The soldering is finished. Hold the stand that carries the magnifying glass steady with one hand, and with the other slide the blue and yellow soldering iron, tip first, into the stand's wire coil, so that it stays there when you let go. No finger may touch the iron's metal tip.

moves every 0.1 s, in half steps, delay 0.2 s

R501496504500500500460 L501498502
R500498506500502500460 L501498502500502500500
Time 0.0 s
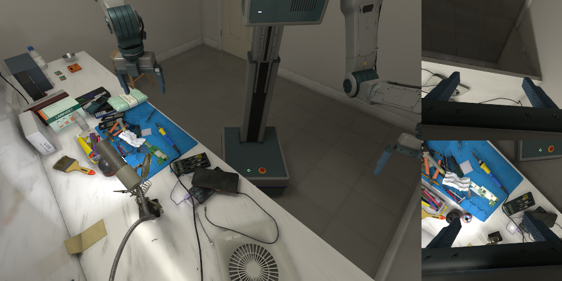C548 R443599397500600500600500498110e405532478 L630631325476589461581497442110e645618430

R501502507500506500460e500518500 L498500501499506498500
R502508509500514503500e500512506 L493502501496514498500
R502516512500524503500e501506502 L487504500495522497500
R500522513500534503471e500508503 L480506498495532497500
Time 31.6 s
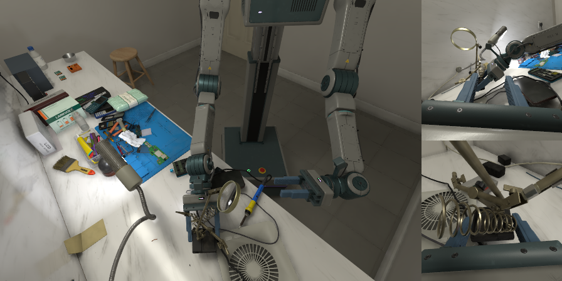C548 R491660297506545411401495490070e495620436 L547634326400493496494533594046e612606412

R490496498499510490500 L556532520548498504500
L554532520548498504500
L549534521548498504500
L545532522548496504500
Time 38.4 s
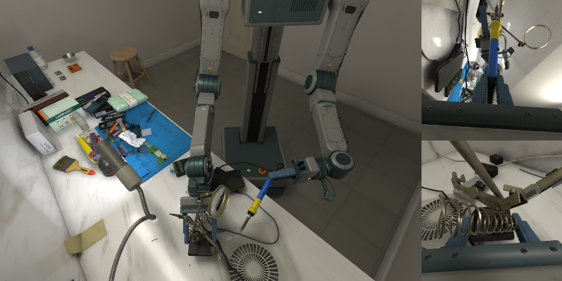C548 R489660296503545411400503498070e495619434 L541634335401506487498405470015e607618431

L486430478547504513500
L486434480546504511500
L486438483546504511500
L486440483546506511500
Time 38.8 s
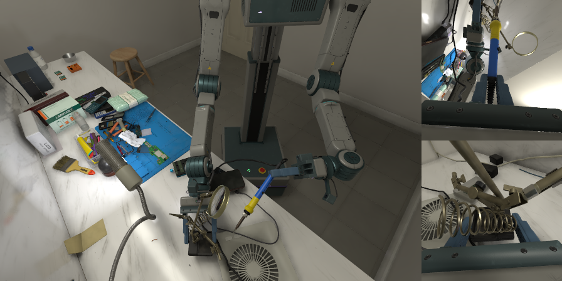C548 R489660296503545411400503498070e495619434 L539624331400503491502414448015e606615426

L486444486547506510500
L484446487547506510500
L483448489547504510500
L483450489546504511500
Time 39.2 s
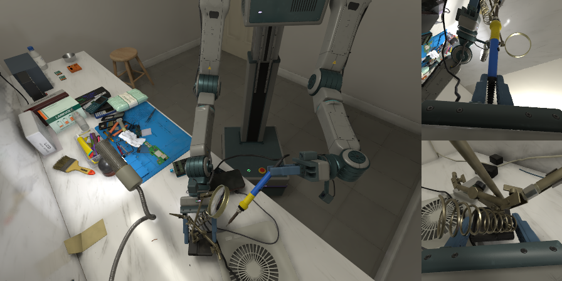C548 R489660296503545411400503498070e495619434 L536614327400499495505434425015e604610420

L484454490542504509500
L486458493536504509500
L490468495529502507500
L496476498521502506500
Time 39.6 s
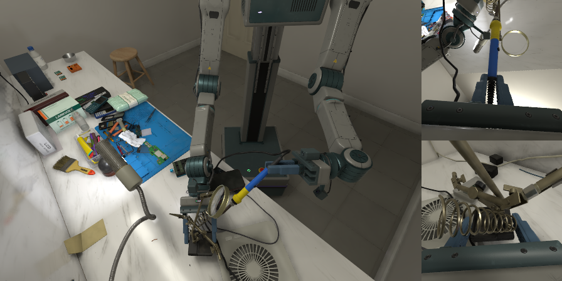C548 R489660296503545411400503498070e495619434 L533607325400495496505454411015e602607417

hold
hold
hold
hold
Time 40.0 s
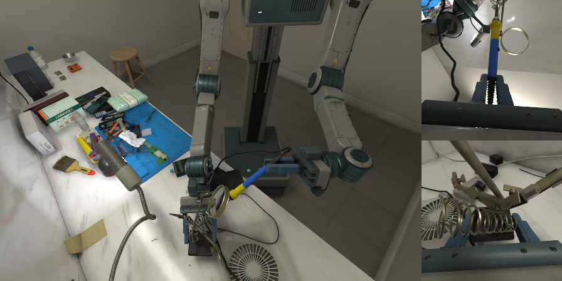C548 R489660296503545411400503498070e495619434 L532605324400493497506463407015e602606416

L498498501500500500500
L493502501502500499500
L485506497504500499500
L478512495506500498500
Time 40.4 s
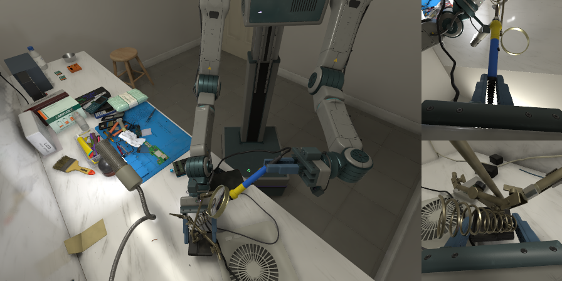C548 R489660296503545411400503498070e495619434 L532605324400493497506463407015e602606416

L471520490
L465526490
L463528487
L461530488
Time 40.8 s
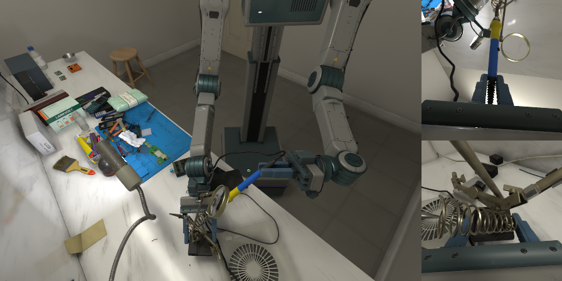C548 R489660296503545411400503498070e495619434 L528608323400495497505465406015e600604414

L464530488
L465528490
L472522492
L479516494
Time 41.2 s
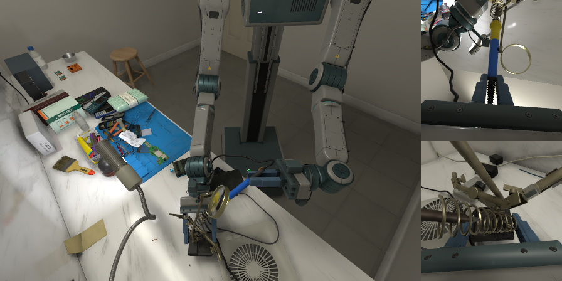C548 R489660296503545411400503498070e495619434 L521613320400495497505465406015e598599409

L486512499
L489506499
L493502501
L497498503
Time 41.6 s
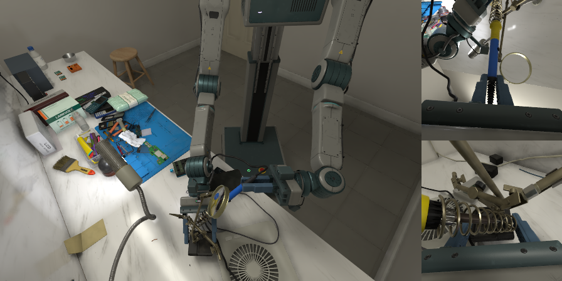C548 R489660296503545411400503498070e495619434 L517617318400495497505465406015e597593404

hold
L501498504
hold
hold
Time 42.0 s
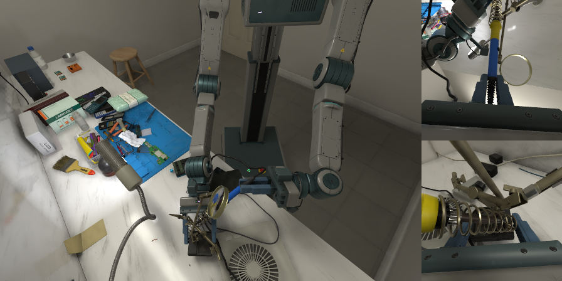C548 R489661296503545411400503498070e495619434 L517618318400495497505465406015e597590402

hold
hold
L502496506500498500536
hold
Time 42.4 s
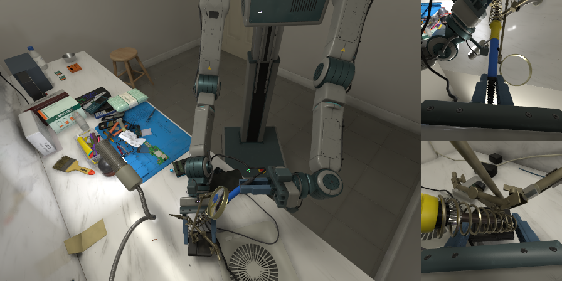C548 R488661296503546411400503498070e495619434 L517618318400495497505466406015e597590402

hold
hold
hold
hold
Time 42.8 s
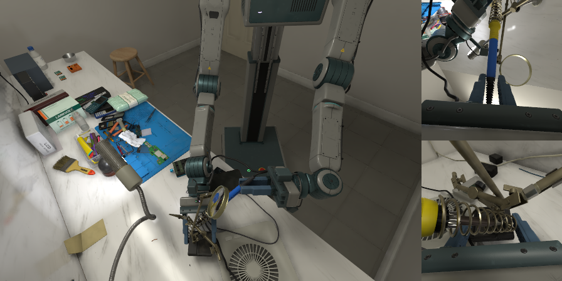C548 R489660295503545411400503498070e495619434 L516618318400494496505466406031e597590402

L502494506
hold
hold
hold
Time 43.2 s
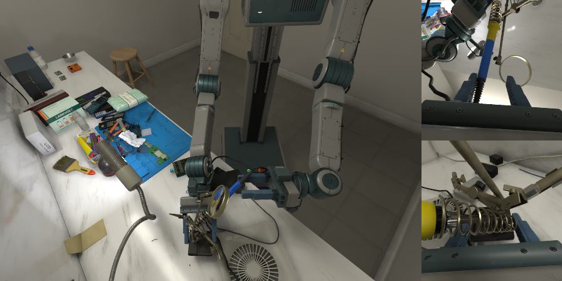C548 R489660296503545411400503498070e495619434 L516618318400495496506466406051e597590402

hold
hold
L504494507
hold
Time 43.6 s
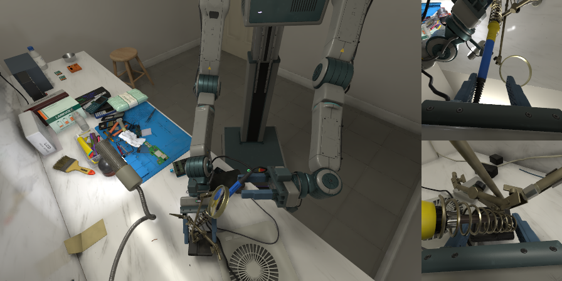C548 R489660296503545411400503498070e495619434 L516618318400495496506466406051e597591402

hold
hold
hold
L505498503499500498500
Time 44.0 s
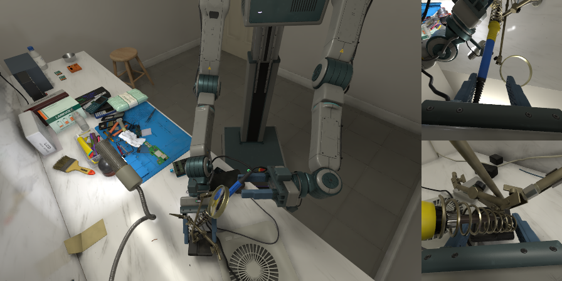C548 R489660296503545411400503498070e495619434 L516618318400495496506466406051e597591403

L507504502499498496500
L512516498501496492500
L516530494500496487500
L522542492501494483500
